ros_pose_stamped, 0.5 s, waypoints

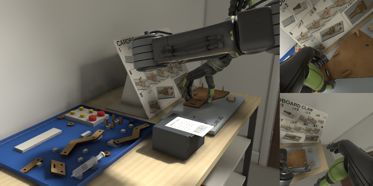R 422 61 361, 0 0 -100, 100 0 0, 96, tips 15 -12 123, 21 106 124, 4 106 125, -13 107 122, -28 104 102. L 430 192 82, -2 0 -100, -78 -62 1, 50, tips 15 -12 124, 21 -77 125, 4 -77 125, -13 -76 121, -28 -73 109. Base. Camera -465 675 450, 90 -28 -33, -29 -96 0
right_pose: {position: {x: 0.4222, y: 0.0610, z: 0.3605}, orientation: {x: -0.707, y: -0.707, z: 0.001, w: 0.000}}
right_gripper: {position: 0.0960}
right_thumb: {thumb_x: 0.0149, thumb_y: -0.0120, thumb_z: 0.1231}
right_index: {index_x: 0.0211, index_y: 0.1056, index_z: 0.1242}
right_middle: {middle_x: 0.0039, middle_y: 0.1063, middle_z: 0.1253}
right_ring: {ring_x: -0.0126, ring_y: 0.1067, ring_z: 0.1216}
right_little: {little_x: -0.0282, little_y: 0.1043, little_z: 0.1022}
left_pose: {position: {x: 0.4302, y: 0.1921, z: 0.0818}, orientation: {x: 0.901, y: -0.434, z: -0.009, w: 0.003}}
left_gripper: {position: 0.0497}
left_thumb: {thumb_x: 0.0152, thumb_y: -0.0119, thumb_z: 0.1244}
left_index: {index_x: 0.0211, index_y: -0.0767, index_z: 0.1255}
left_middle: {middle_x: 0.0040, middle_y: -0.0765, middle_z: 0.1254}
left_ring: {ring_x: -0.0127, ring_y: -0.0761, ring_z: 0.1213}
left_little: {little_x: -0.0276, little_y: -0.0725, little_z: 0.1093}
base: {forward: 0.0000, left: 0.0000, turn_left: 0.000}

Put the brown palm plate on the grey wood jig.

right_pose: {position: {x: 0.4222, y: 0.0614, z: 0.3608}, orientation: {x: -0.707, y: -0.707, z: 0.001, w: 0.000}}
left_pose: {position: {x: 0.4296, y: 0.1927, z: 0.0496}, orientation: {x: 0.901, y: -0.435, z: -0.006, w: 0.005}}
left_gripper: {position: 0.0347}
left_thumb: {thumb_x: 0.0155, thumb_y: -0.0228, thumb_z: 0.1235}
left_index: {index_x: 0.0210, index_y: -0.0712, index_z: 0.1253}
left_middle: {middle_x: 0.0041, middle_y: -0.0737, middle_z: 0.1248}
left_ring: {ring_x: -0.0126, ring_y: -0.0742, ring_z: 0.1209}
left_little: {little_x: -0.0275, little_y: -0.0724, little_z: 0.1092}
base: {forward: 0.0000, left: 0.0001, turn_left: 0.000}
